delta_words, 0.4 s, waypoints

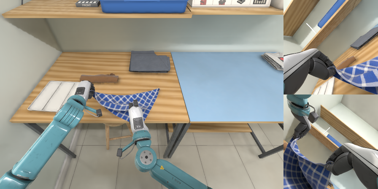R -39 463 330, -14 53 84, -8 -85 53, 0, tips 16 41 122, 20 54 124, 4 53 123. L -244 461 424, -6 82 57, 8 57 -81, 0, tips 15 -43 123, 21 -54 125, 4 -53 124. Base. Head 0 49. Camera 1369, 0 75 66, 100 0 0

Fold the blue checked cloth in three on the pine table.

R up 37t501509497i500494497m500499500 L up 37t501491496i499508497m500501499 B500500500 E500499
